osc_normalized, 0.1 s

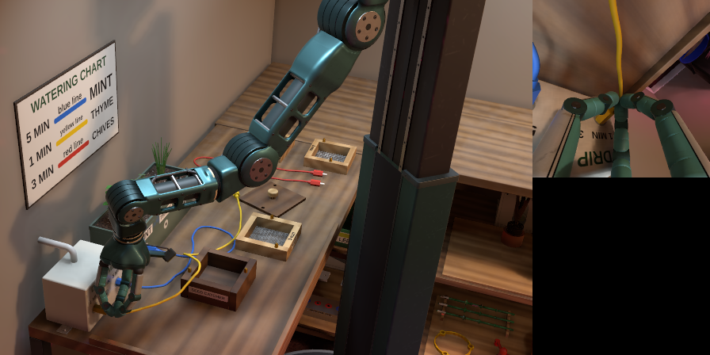R 587 74 55, 28 30 -91, 46 79 40, 1, tips 0 -13 153, 6 4 151, -6 3 152. Base. Camera 834 1220 1042, -38 -78 -50, -91 40 6

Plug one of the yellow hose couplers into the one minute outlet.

[0.000, 0.000, 0.000, 0.000, 0.000, 0.000, 0.78, 0.000, -0.008, 0.001, 0.010, 0.005, 0.001, -0.012, 0.006, 0.001, 0.000, 0.000, 0.002]
